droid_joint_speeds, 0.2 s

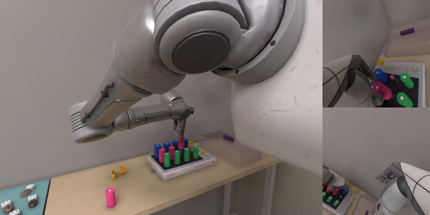R joints 91 72 -46 122 -95 99 -111, 485 -180 530, 0 0 -100, 100 0 0, 104, tips 9 -10 133, 25 112 135, 7 113 135, -11 113 131. L joints 53 30 -71 107 34 -63 45, 592 -54 139, 0 0 -100, -71 70 0, 15, tips 15 -28 134, 16 -70 135, 7 -49 68, -11 -46 61. Torso joints 826. Base. Camera -109 379 466, 88 -42 -21, -43 -90 -2

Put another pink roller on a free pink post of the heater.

[0.00, 0.00, 0.00, 0.00, 0.00, 0.00, 0.00, 0.00, 0.000, 0.000, 0.000, 0.000, 0.000, 0.000, 0.000, 0.000, 0.000, 0.000, 0.000, 0.000, -0.14, -0.07, -0.06, -0.18, -0.15, 0.16, -0.05, 1.00, 0.000, 0.000, 0.000, 0.000, 0.000, 0.000, 0.000, 0.000, 0.000, 0.000, 0.000, 0.000, 0.000, 0.000, 0.000, 0.00]
